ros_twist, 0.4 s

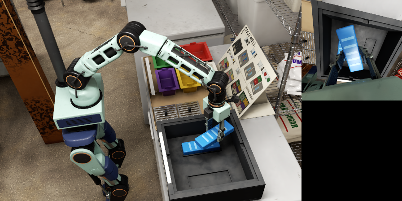R 564 -286 184, 0 -1 -100, 44 -90 1, 55. Base. Camera 289 -1151 1316, 2 70 -72, 99 -12 -9

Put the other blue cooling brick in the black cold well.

twist: {linear: {x: -0.094, y: -0.234, z: -0.029}, angular: {x: -0.01, y: 0.00, z: -0.89}}
gripper: {position: 0.046}
cmd_vel: {linear: {x: 0.000, y: 0.000}, angular: {z: 0.000}}
